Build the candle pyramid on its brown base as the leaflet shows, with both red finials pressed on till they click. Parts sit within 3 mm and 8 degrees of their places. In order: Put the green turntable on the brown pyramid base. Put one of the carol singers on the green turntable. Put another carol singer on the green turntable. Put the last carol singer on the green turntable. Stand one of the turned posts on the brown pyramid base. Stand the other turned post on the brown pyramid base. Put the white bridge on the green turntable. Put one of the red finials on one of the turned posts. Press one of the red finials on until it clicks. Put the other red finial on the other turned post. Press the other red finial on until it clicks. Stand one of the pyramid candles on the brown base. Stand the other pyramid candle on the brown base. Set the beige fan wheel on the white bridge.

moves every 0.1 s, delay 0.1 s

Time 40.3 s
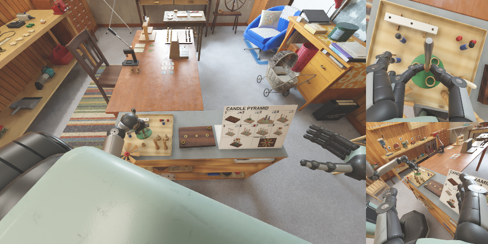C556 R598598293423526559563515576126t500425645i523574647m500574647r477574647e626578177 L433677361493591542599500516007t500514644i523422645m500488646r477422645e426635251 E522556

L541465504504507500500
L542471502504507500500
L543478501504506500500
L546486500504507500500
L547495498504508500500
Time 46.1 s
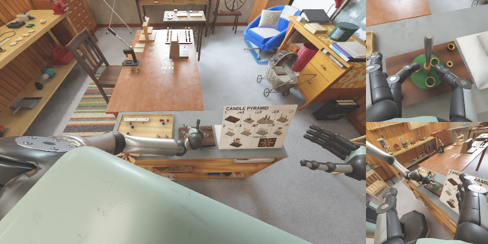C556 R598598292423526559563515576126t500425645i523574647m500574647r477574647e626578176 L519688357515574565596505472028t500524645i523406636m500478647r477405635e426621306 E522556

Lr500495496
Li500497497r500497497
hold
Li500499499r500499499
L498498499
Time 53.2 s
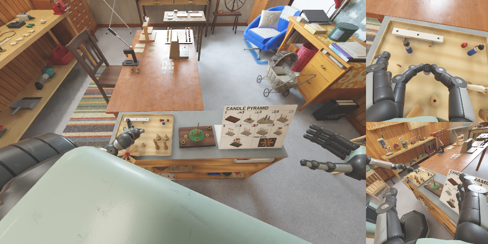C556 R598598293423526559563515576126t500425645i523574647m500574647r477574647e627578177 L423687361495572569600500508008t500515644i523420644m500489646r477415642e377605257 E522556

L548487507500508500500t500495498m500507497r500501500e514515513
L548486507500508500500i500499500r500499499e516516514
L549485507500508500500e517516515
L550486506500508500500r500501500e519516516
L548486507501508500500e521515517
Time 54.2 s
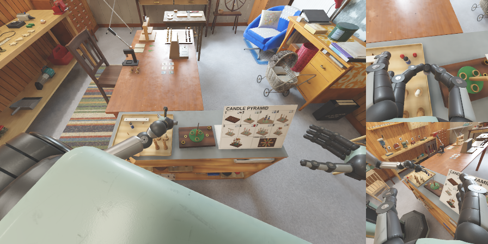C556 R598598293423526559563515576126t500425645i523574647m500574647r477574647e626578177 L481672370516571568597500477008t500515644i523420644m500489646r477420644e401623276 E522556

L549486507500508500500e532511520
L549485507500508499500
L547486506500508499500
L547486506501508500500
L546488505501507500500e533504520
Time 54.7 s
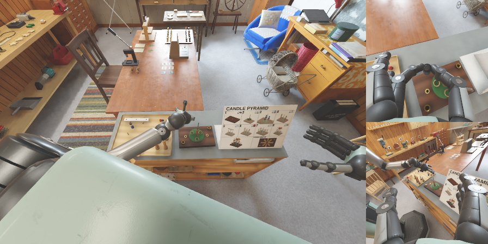C556 R598598293423526559563515576126t500425645i523574647m500574647r477574647e626578177 L506666374525571566593500464008t500515644i523420644m500489646r477420644e415628284 E522556

L539496501500506500500e528502516
L532504496500506500500e521501509
L523515488500504499500e512501503
L514525481500502499500
L506535475
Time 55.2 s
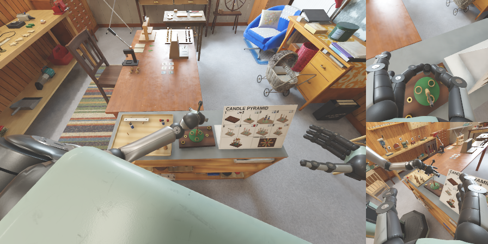C556 R598598292423526559563515576126t500425645i523574647m500574647r477574647e626578176 L524669372531571563590501455008t500515644i523420644m500489646r477420644e427629291 E522556

L501539473
L499537477e499503492
L499529486e501502496
L499518494
L499508497
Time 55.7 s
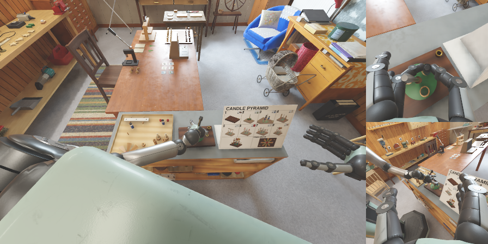C556 R598598293423526559563515576126t500425645i523574647m500574647r477574647e626578177 L525687361531571563589501455008t500515644i523420644m500489646r477420644e427630287 E522556

hold
hold
L499499500
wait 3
L499499501
L499500502
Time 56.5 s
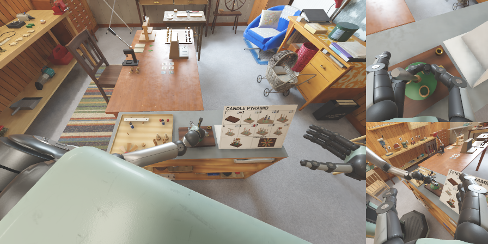C556 R598598293423526559563515576126t500425645i523574647m500574647r477574647e626578177 L525688361531571563589501455008t500515644i523420644m500489646r477420644e428631287 E522556

L499502503
L499502503
L500502502
L499503501501500500500
L499503500
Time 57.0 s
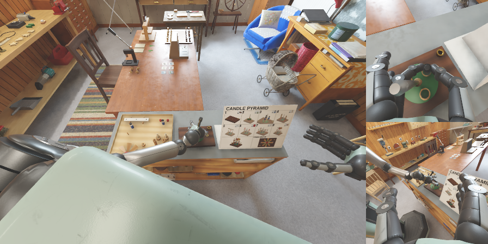C556 R598598293423526559563515576126t500425645i523574647m500574647r477574647e626578176 L526689363531571563589501455008t500515644i523420644m500489646r477420644e429631287 E522556

L499503500
L499503499
L499503499
hold
hold
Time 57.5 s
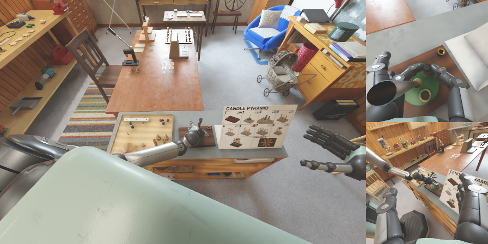C556 R598598293423526559563515576126t500425645i523574647m500574647r477574647e626578177 L526691363531570564589501455008t500515644i523420644m500489646r477420644e429631287 E522556

hold
Lt500498499m500504499
Lt500501500m500501500
Lm500499500
hold
Lt500501500m500499500
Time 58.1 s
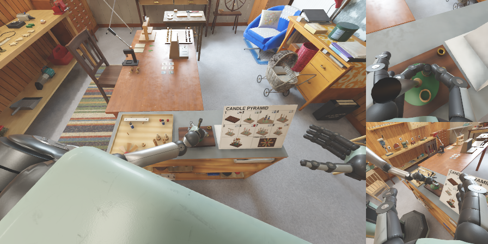C556 R598598293423526559563515576126t500425645i523574647m500574647r477574647e626578177 L526691363531570564589501455011t500516645i523420644m500487647r477420644e429631287 E522556

Lm500499500
Lt500506500i500499499m500494500r500499499
Lt500506500i500488493m500493500r500488493
Lt500504500i500486492r500486492
Li500486492m500497500r500486492
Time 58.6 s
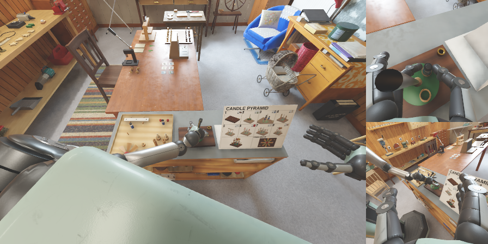C556 R598598293423526559563515576126t500425645i523574647m500574647r477574647e626578177 L526691363531570564589501455021t500521645i523415641m500482647r477414641e429631287 E522556

Li500488491r500489492
Li500491493r500491493
Li500496496r500496496
Li500496496r500496496
Li500497497r500497497
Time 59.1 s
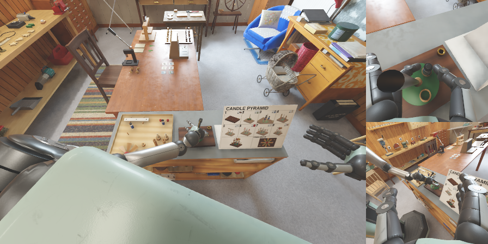C556 R598598293423526559563515576126t500425645i523574647m500574647r477574647e626578177 L526691363531570564589501455023t500521645i523401632m500480647r477400632e429631287 E522556

hold
hold
L499493500
L499485500
L499474499
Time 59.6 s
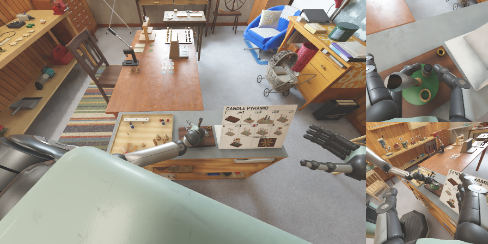C556 R598598293423526559563515576126t500425645i523574647m500574647r477574647e626578176 L526689363531570564589501455023t500521645i523398630m500480647r477398629e429631287 E522556

L498465500e492496507
L494462506499499500500e492495509
L490464513t500502500m500498500
L483470522498497500500t500504500m500496500
L476476529497495500500
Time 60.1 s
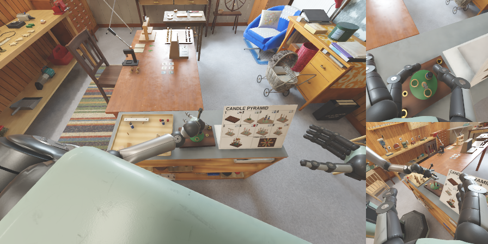C556 R598598293423526559563515576126t500425645i523574647m500574647r477574647e626578177 L523671367530571563590500456025t500522645i523398629m500479647r477398629e425629290 E522556

L469484530496494500500
L464490526495493500500
L458497517495492500500
L453503509494491501500e496504484
L449507503494491501500e495504481
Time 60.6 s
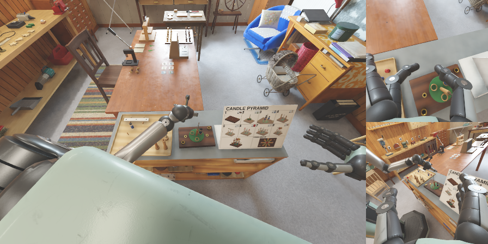C556 R598598292423526559563515576126t500425645i523574647m500574647r477574647e626578176 L504666380522577560595497469031t500525645i523398629m500476647r477398629e426631284 E522556

L448509500494491500500e497505478
L448510499494491500500e501505478
L447510499494490501500
L449510499494491501500
L447510500494490501500
